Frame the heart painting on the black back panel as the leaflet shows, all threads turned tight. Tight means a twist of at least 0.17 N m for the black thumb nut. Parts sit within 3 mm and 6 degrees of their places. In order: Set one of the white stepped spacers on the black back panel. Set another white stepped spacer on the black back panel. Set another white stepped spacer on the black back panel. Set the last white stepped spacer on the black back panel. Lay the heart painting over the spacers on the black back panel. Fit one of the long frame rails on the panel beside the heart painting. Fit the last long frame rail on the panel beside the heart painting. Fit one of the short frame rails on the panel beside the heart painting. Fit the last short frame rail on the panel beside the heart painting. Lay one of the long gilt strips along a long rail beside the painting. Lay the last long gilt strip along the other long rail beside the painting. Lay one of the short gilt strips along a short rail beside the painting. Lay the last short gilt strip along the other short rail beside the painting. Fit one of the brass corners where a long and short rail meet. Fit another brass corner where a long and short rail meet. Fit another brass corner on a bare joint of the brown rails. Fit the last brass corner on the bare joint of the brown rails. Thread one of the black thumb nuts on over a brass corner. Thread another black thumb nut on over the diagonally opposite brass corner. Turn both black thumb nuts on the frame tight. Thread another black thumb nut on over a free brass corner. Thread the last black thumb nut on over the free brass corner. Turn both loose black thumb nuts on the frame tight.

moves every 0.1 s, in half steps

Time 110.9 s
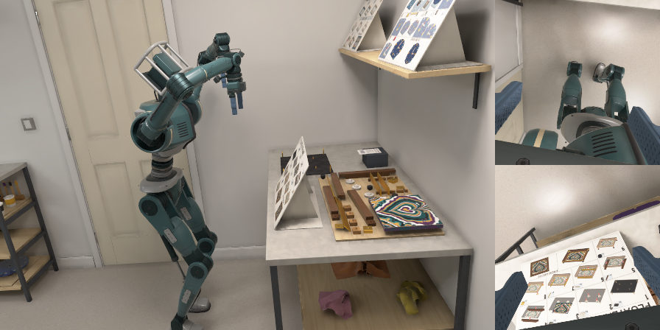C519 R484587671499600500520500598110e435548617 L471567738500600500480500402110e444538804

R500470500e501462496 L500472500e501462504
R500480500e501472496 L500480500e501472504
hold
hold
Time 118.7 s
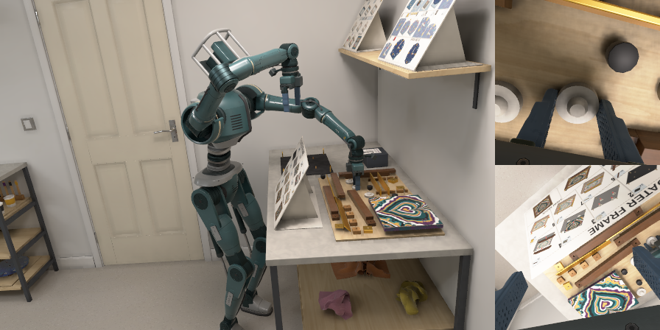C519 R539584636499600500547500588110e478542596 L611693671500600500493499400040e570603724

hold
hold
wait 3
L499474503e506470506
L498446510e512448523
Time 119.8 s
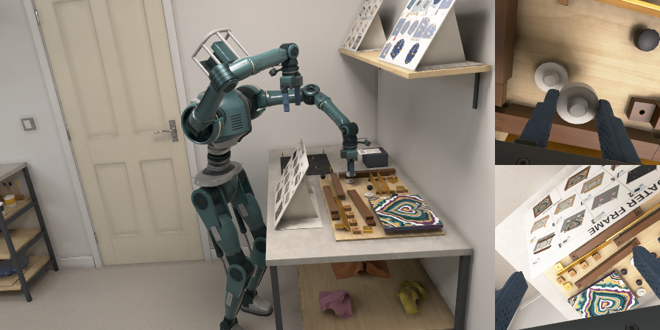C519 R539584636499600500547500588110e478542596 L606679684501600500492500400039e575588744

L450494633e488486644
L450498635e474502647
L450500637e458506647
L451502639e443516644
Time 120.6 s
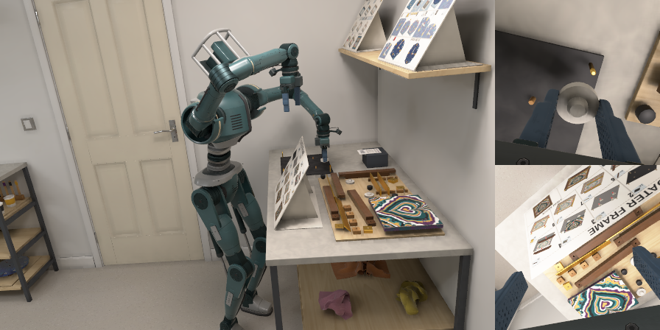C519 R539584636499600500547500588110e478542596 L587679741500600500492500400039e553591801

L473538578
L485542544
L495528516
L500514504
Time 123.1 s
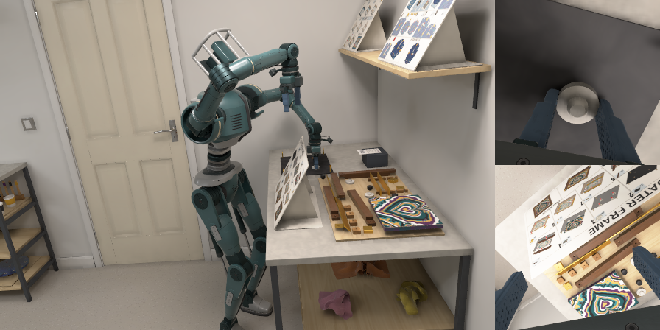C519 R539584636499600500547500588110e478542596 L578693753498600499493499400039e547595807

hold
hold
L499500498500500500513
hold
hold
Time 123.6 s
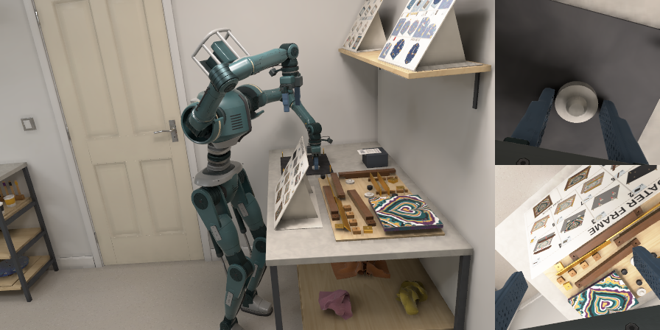C519 R539584635499600500547500588110e478542596 L578693752498600499493499400052e547595807

hold
hold
hold
L501474502
L506448494500500500503
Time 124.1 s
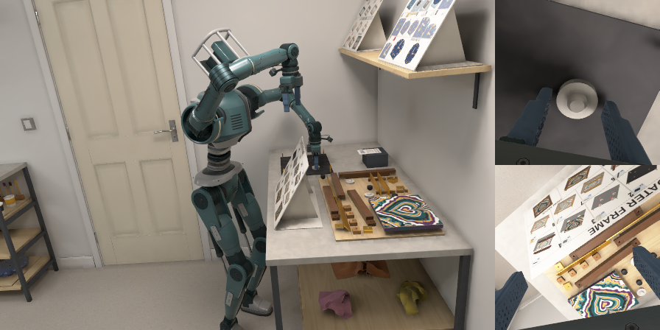C519 R540584636499600500547500588110e478542596 L578690753498600499493499400052e546595807

L519434467
L532440436
L547458405
L555480387502500499500e586490411
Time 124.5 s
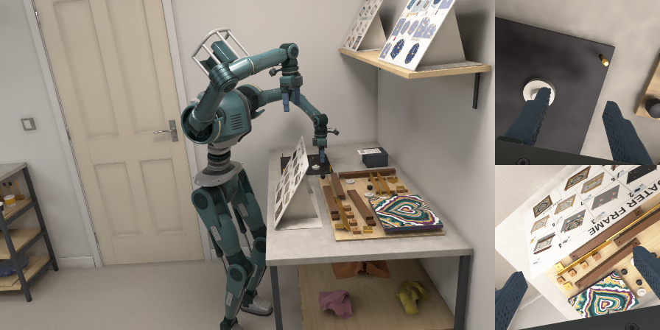C519 R539584636499600500547500588110e478542596 L586679737498600499493499400055e552594802

L560492378
L563496376
L561500375499500498500
L560504378
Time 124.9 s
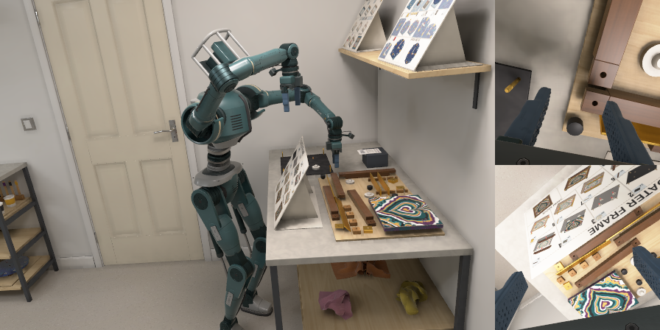C519 R539584636500600500547500588110e478542596 L598678711499600500493500400055e568594778

L556510384
L551516396499502498500
L537524424
L524530456
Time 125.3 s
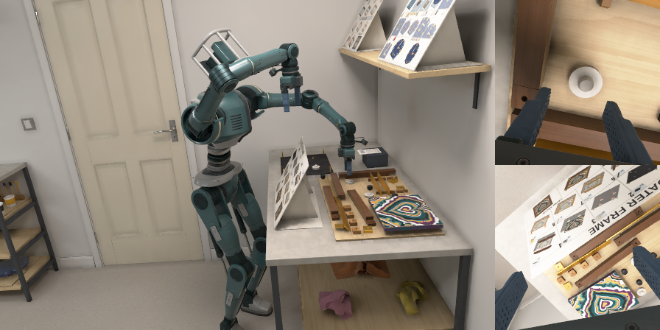C519 R539584635499600500547500588110e478542596 L607682691499600500492500400055e574598755

L513522482
hold
hold
hold
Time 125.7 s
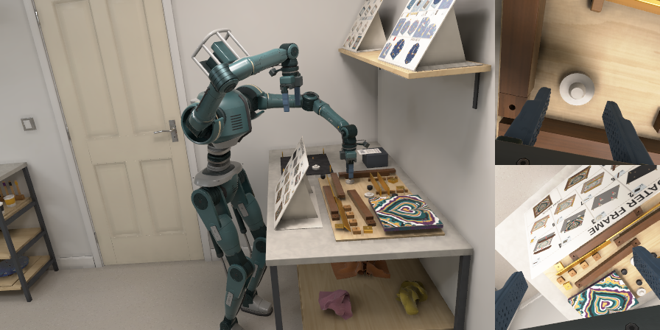C519 R539584636500600500547500588110e478542596 L608684690499600500492500400055e574600751

hold
L501514502
L500528500
L500536500
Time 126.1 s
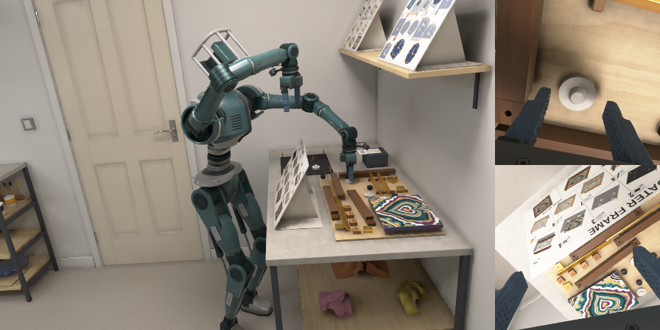C519 R539584636499600500547500588110e478542596 L608688690500600499492499400055e574602751

L500534500
L501526502
L498518501
L500510500
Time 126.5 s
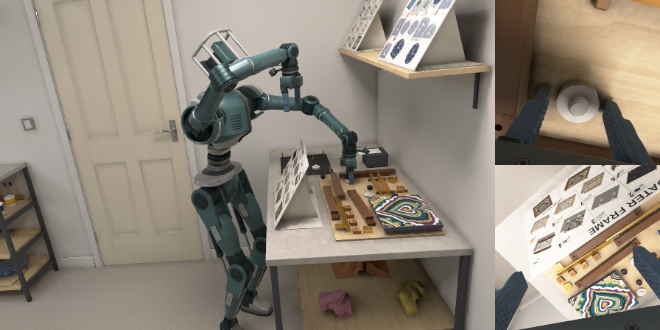C519 R539584636499600500547500588110e478542596 L608693690500600499492499400055e574605749

hold
hold
L500500500500500500476
hold
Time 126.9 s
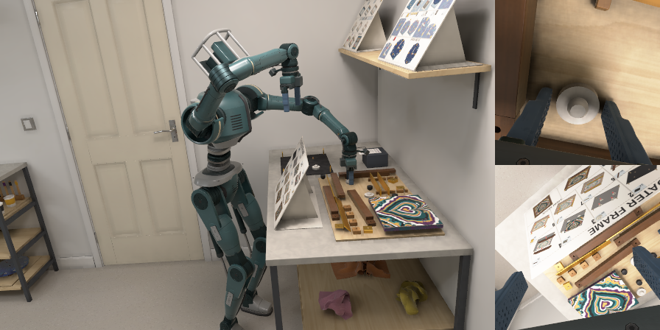C519 R539584636499600500547500588110e478542596 L608693690500600499492499400048e573605749

hold
hold
hold
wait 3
L498476501
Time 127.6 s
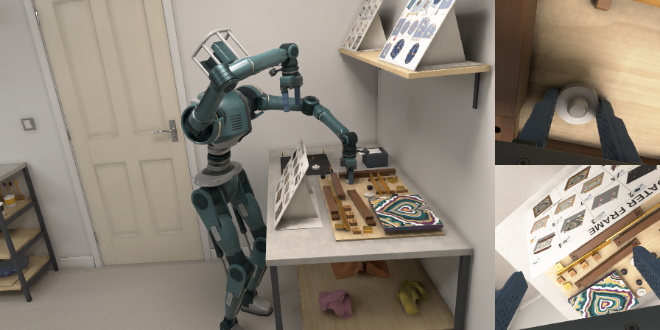C519 R539584636499600500547500588110e478542596 L608693690500600500492500400041e573605749

L497450506500498500500
L493434533500494500500e504452546
L487438566500490500500
L479456597500486500500
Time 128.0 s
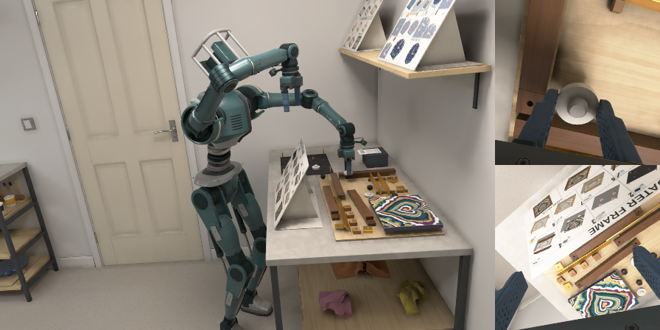C519 R539584635499600500547500588110e478542596 L607681697500600499496499400041e574597759

L472476619501484502500
L469490630501482502500
L470498631501482502500
L470500631500480500500
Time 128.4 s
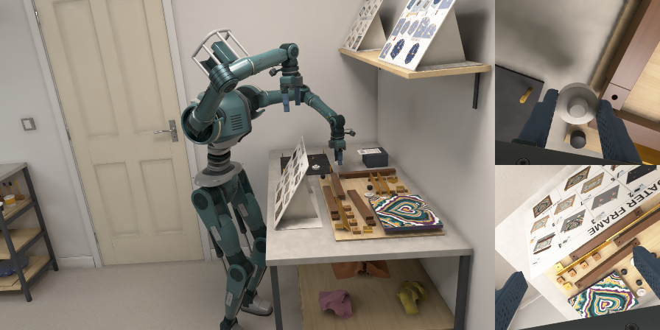C519 R539584636499600500547500588110e478542596 L601678723500600499509499400041e566593783

L471500633500480500500
L471500633501482502500
L471502633501482502500
L471500633503480501500
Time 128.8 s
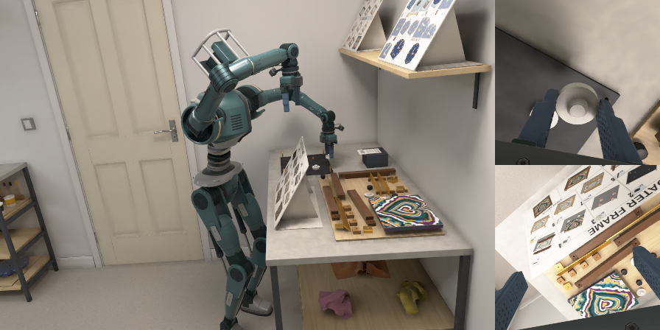C519 R539584636499600500547500588110e478542596 L595678751500600499523499403041e549593804

L470498636502480499500
L469502630500482500500
L470508622498482501500
L473518616501484502500
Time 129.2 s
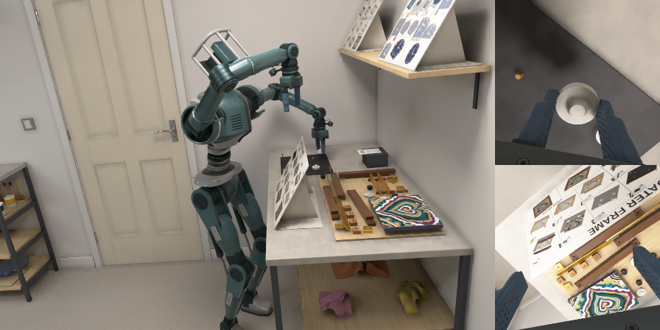C519 R539584636499600500547500588110e478542596 L589678778500600499536499407041e531593817

L477528605503486501500e448504521
L486536571502490499500
L492536540500494500500
L497524515
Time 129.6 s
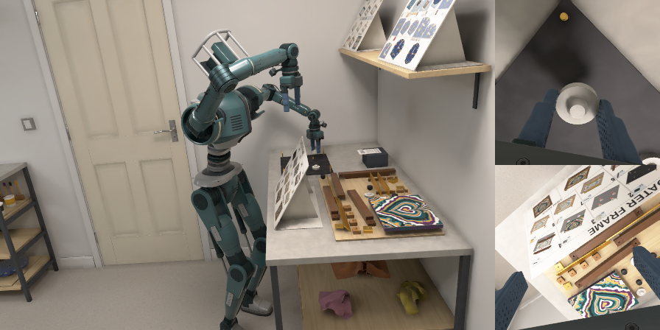C519 R539584636500600500547500588110e478543597 L586685795500600499543500410041e524594820

L500512504
hold
hold
hold
L498500496
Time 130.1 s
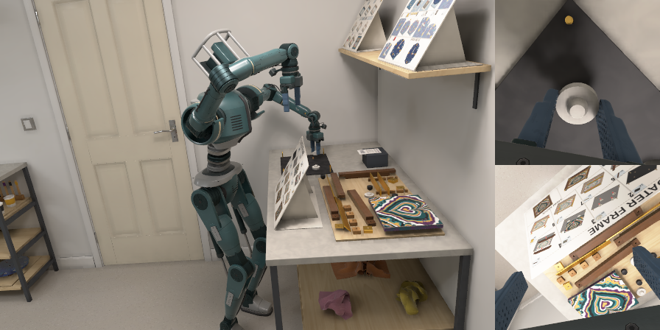C519 R539584636499600500547500588110e478543597 L586687795500600500543500410041e525594820

L494502497
L491504496
L490506494
L490504494
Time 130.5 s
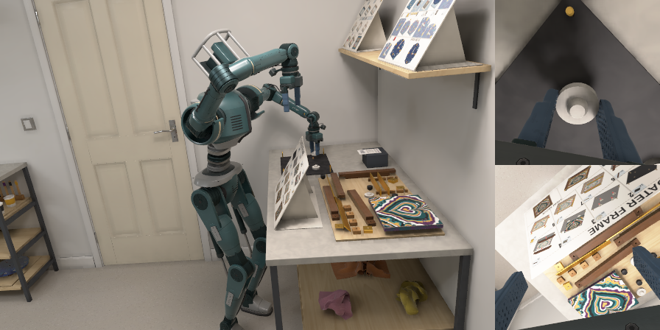C519 R539584636499600500547500588110e478543597 L584688794500600500543500410041e524594820

L491504496
L491504496498498501500
L490506494
L491506496
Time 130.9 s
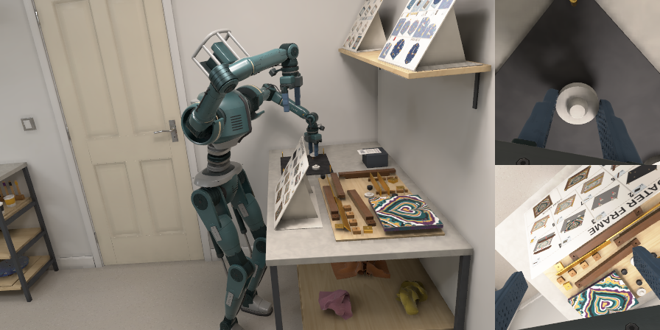C519 R539584636499600500547500588110e478543597 L582689793499600499544499410041e524594820

L494508497
L496508497
L499510498
L500512500
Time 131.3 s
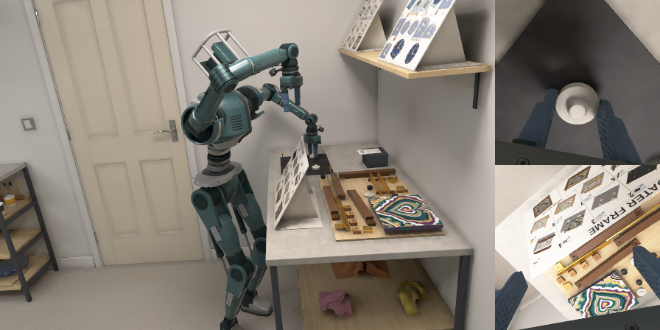C519 R539584636499600500547500588110e478543597 L581690793499600499544499410041e524594820

L501512502
L501510502
L500508500
L500506500
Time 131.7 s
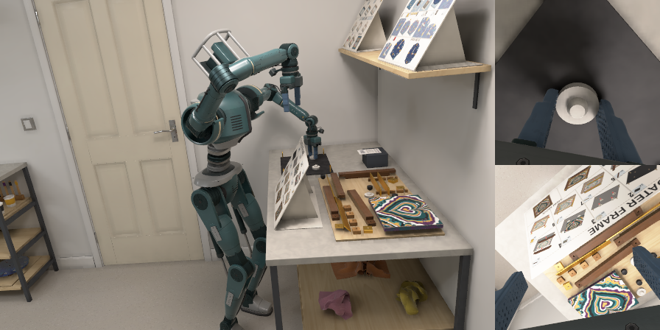C519 R539584636499600500547500588110e478543597 L581693793499600499544499410041e525594819

hold
hold
hold
L500500500500500500511
hold
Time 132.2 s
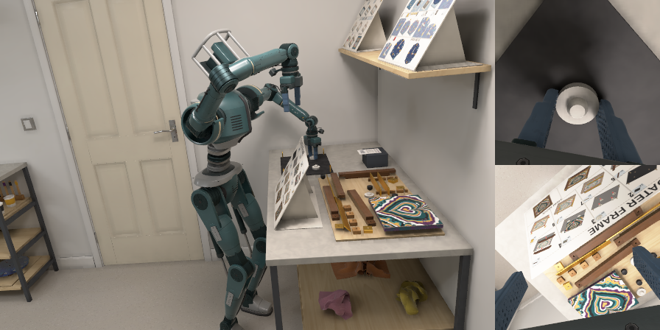C519 R539584636499600500547500588110e478543597 L581693793499600499544499410041e526594819

hold
hold
hold
hold
R481516485500506500460 L500470500
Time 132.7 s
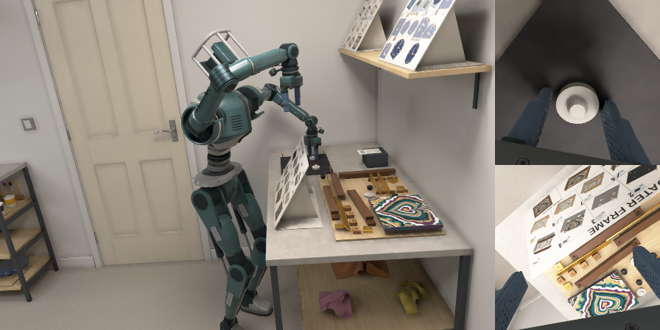C519 R539584635499600500547500588108e478543597 L581693793499600499544499410052e526594819

R458532468500514500460 L499442498
R435546451500522500460e435516446 L496430497e460504514
R423554441500526500460e420522443 L497438499
R416562436500530500468e407534440 L500464500
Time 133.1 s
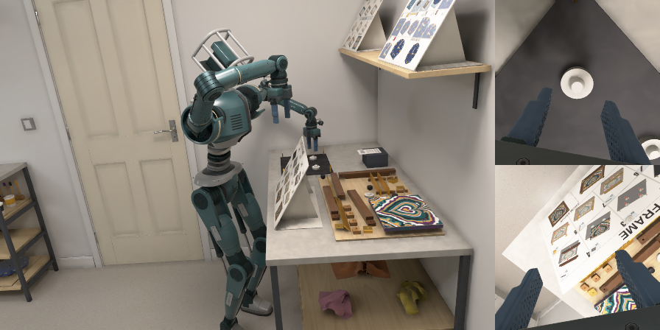C519 R525594625500600500561500579072e465546586 L581679793500600499544499410052e518594822

R409568431500532500500
R405570428500532500500
R407570427501532502500 L500500500
R408568429501532502500
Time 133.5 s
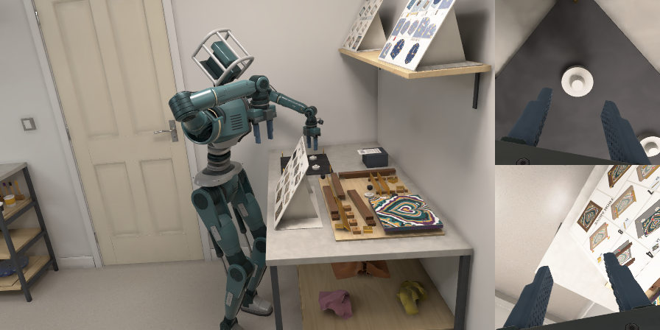C519 R505609610500600501578500562054e443560575 L581679793499600499544499410052e518594822

R406570430499532503500e385588479
R406570430498532501500
R407570427498534501500
R407568427498534501500
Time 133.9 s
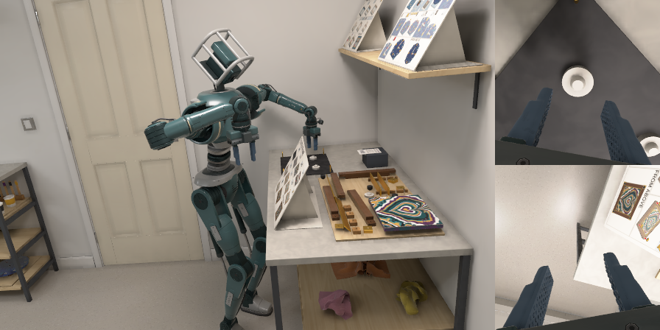C519 R486624595500600501591499542054e418582573 L581679793499600499544499410052e518594822

R407570427501532502500
R408570429501532502500e399600561
R406570425498532501500e403564574
R403570424496532502500e406524579
